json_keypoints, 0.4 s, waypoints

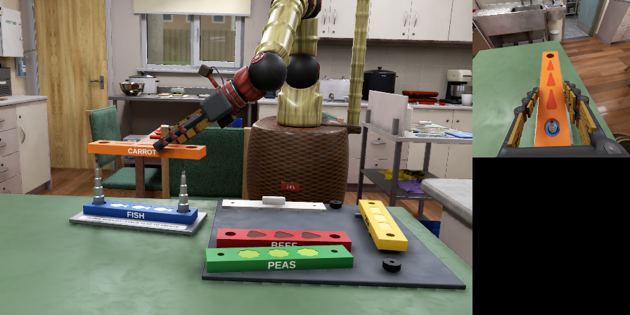R 671 -238 198, 5 -81 -58, -100 -5 -1, 55. Base. Camera 1574 143 363, -95 -23 -20, -24 97 3
{"arm": {"points": [665.5, -141.0, 268.6, 708.4, -236.4, 198.9, 633.5, -240.1, 198.1]}, "base": [0.0, 0.0, 0.000]}

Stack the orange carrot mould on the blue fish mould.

{"arm": {"points": [667.5, -158.1, 266.1, 704.7, -254.6, 197.3, 640.7, -257.4, 196.5]}}
